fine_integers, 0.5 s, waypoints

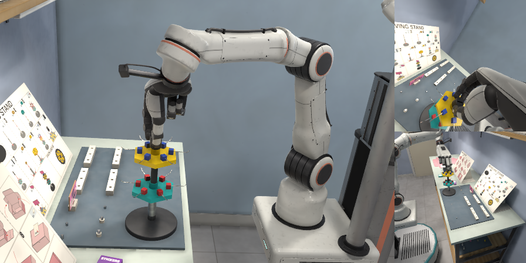R 535 143 280, 1 -2 -100, 14 -99 2, 20, tips 21 46 176, 34 85 178, 9 90 178, -15 61 80, -31 60 72. Base. Camera 543 1111 721, -11 -91 -40, -99 8 9
53458,14278,27972,31175,2203,186,2000,2103,4594,17622,3433,8494,17793,870,8954,17777,-1466,6079,7986,-3126,5959,7225,0,0,0

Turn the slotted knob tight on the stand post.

53357,14346,27865,30928,4366,152,2307,2111,4354,17612,3408,8690,17791,872,9057,17777,-1499,6122,7964,-3028,5892,7236,5,19,1
